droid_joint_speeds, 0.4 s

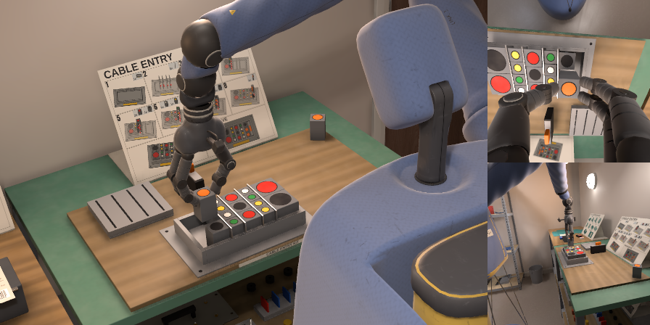R joints 122 11 -110 108 -65 25 94, 659 113 1028, 0 4 -100, -6 100 4, 33, tips 0 -28 176, 15 27 178, -15 28 178. Torso joints 618. Camera -681 598 1972, 78 -34 -53, -44 -90 -7

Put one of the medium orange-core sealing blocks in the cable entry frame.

[-0.08, 0.00, -0.03, 0.02, 0.02, -0.10, 0.01, 0.88, 0.000, 0.000, 0.000, 0.000, 0.000, 0.000, 0.000, 0.000, 0.000, 0.000]
